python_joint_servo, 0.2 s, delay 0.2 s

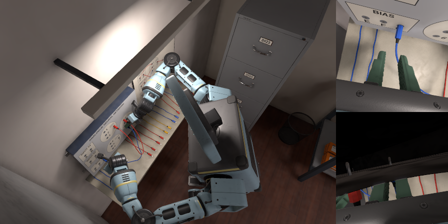R joints 133 51 -114 122 -123 53 -58, 551 -187 183, 59 21 -78, -44 -73 -52, 12. L joints 118 25 -97 90 -107 60 -140, 622 50 153, 41 -25 -88, -51 -86 0, 22. Torso joints 400. Base. Camera 289 449 1346, 1 -54 -84, -100 -3 1
right.servo_j([2.329, 0.893, -1.993, 2.121, -2.144, 0.925, -1.015])
right.gripper.move(0.012)
left.servo_j([2.064, 0.434, -1.701, 1.570, -1.875, 1.043, -2.441])
left.gripper.move(0.022)
torso.move(0.400)
base.move(0.000, 0.000, 0.000)

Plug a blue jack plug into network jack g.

right.servo_j([2.327, 0.892, -1.991, 2.127, -2.155, 0.932, -1.002])
right.gripper.move(0.027)
